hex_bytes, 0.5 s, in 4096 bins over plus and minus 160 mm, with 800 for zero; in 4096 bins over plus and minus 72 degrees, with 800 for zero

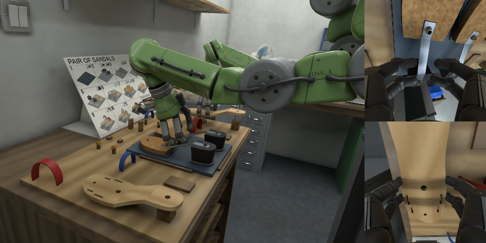R 129 303 1013, 0 100 0, -42 0 -91, 72, tips 18 -46 147, 18 41 146, -18 45 147, -18 -49 146. L 25 281 668, 44 88 16, 18 -26 95, 27, tips 18 21 131, 18 -22 131, -18 -22 131, -18 21 131. Base. Camera 365, 2 33 94, 100 -7 0

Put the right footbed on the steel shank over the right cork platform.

7DDB1463A8008008008D08008008008008008008008008008008008008756A076084485A82A7A07FF90D8AA8006E08BB8006E28BD80091F8BA800800800
